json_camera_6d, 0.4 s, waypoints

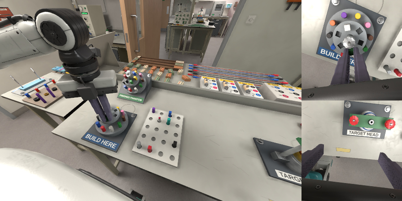R 399 97 157, 0 73 68, 93 25 -27, 128. L -159 59 363, 0 73 68, 98 -13 14, 10. Base. Head 21 43. Camera 381, 0 -73 -68
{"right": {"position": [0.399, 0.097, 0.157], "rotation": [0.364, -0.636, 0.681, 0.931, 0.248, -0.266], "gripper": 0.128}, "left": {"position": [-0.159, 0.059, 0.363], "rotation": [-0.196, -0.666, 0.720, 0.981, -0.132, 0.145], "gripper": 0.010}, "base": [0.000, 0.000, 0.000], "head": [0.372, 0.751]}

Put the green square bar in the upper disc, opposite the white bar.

{"right": {"position": [0.399, 0.097, 0.157], "rotation": [0.364, -0.635, 0.681, 0.931, 0.249, -0.266], "gripper": 0.128}, "left": {"position": [-0.159, 0.059, 0.363], "rotation": [-0.196, -0.666, 0.719, 0.981, -0.132, 0.144], "gripper": 0.025}, "base": [0.000, 0.000, 0.000], "head": [0.378, 0.749]}
